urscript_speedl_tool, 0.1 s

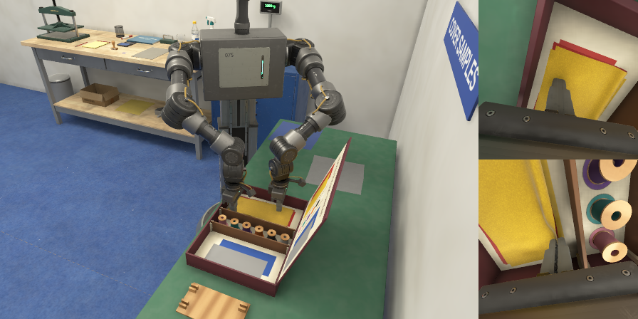R -20 924 1013, 0 100 1, -40 0 -92, 2. L 167 931 1036, 4 100 -1, -30 0 -95, 0. Base. Camera 1752, 0 56 83, 100 0 0

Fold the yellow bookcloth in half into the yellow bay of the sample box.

speedl(in_tool([0.000, 0.000, 0.000, 0.00, 0.00, 0.00]), a=5) # right
rq_move(244) # right
speedl(in_tool([-0.003, -0.015, 0.000, 0.00, 0.00, -0.07]), a=5) # left
rq_move(255) # left
set_base([0.000, 0.000, 0.00])
